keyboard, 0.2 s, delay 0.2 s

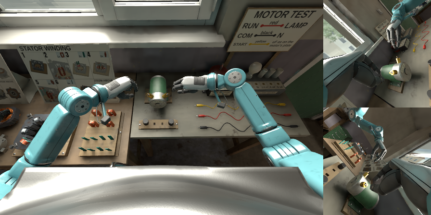R 68 467 354, -49 82 28, -86 -50 -3, 5, tips 15 33 124, 16 61 125, 6 43 73. L -118 449 332, 28 90 35, -61 44 -66, 5, tips 15 -33 124, 15 -61 126, 6 -43 74. Base. Head 0 60. Camera 1417, 0 87 50, 100 0 0

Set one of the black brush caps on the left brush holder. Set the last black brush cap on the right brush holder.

R> d2 r3 s4 q1 l1
